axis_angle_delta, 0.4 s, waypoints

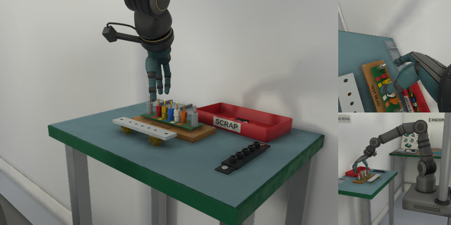R 490 116 74, -1 -1 -100, 88 47 -1, 69, tips 13 0 104, 20 81 107, 5 83 105. Base. Camera 39 -319 206, 72 64 -27, 67 -74 0

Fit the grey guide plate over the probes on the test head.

position: -2.6 -1.1 1.1; rotation: 0.06 -0.05 -1.00 9.3; gripper: 4.4; thumb: 0.0 1.1 0.0; index: 0.0 -1.4 -0.2; middle: 0.0 -1.3 0.0
base: 0.0 0.0 0.0
